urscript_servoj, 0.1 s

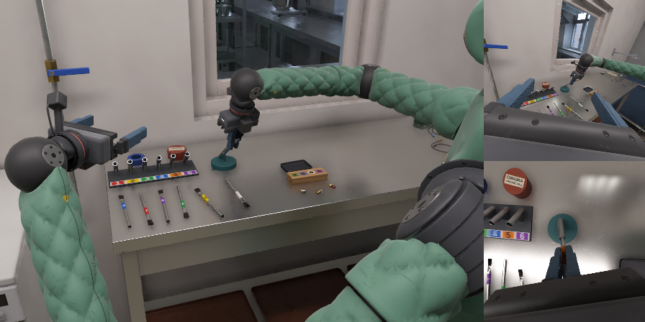R joints 85 43 -79 117 -110 99 91, 739 -142 90, 31 -11 -95, -35 -94 0, 8. L joints 34 41 3 114 -66 71 -36, 703 307 299, 27 -96 -7, -96 -26 -8, 110. Torso joints 552. Camera 41 836 618, 51 -74 -44, -83 -56 0
servoj([1.4765, 0.7465, -1.3754, 2.0380, -1.9176, 1.7288, 1.5875]) # right
rq_move(236) # right
servoj([0.5980, 0.7225, 0.0470, 1.9904, -1.1553, 1.2406, -0.6235]) # left
rq_move(0) # left
set_torso([0.552])

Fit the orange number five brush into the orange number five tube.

servoj([1.4874, 0.7443, -1.3648, 2.0600, -1.8992, 1.7486, 1.6076]) # right
rq_move(254) # right
